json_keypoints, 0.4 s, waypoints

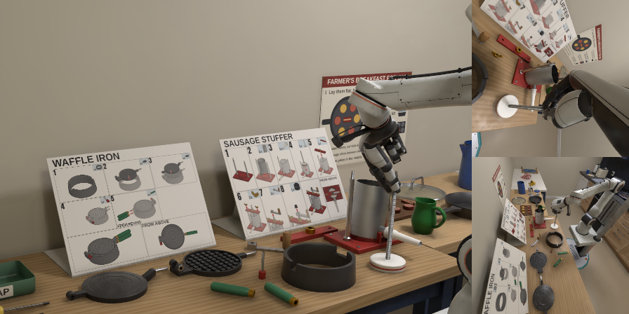R 407 -84 225, -30 -41 -86, 85 -52 -5, 3, tips 22 54 176, 34 77 177, 9 80 178, -15 61 79, -32 59 72. Base. Camera -680 1251 691, 77 -59 -24, -60 -80 4
{"arm": {"points": [443.4, -34.5, 328.1, 397.0, -78.1, 225.7, 416.7, -90.0, 224.5], "thumb": [21.9, 54.3, 176.2], "index": [33.5, 77.1, 177.2], "middle": [8.9, 80.2, 178.0], "ring": [-14.8, 60.8, 79.4], "little": [-31.5, 59.4, 72.3]}, "base": [0.0, 0.0, 0.000]}

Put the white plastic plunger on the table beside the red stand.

{"arm": {"points": [443.1, -35.0, 326.7, 393.5, -77.0, 224.7, 420.0, -93.0, 223.1], "thumb": [21.9, 49.2, 175.8], "index": [33.5, 82.9, 177.1], "middle": [8.7, 85.2, 177.0], "ring": [-15.0, 60.5, 80.1], "little": [-31.1, 59.5, 73.0]}}
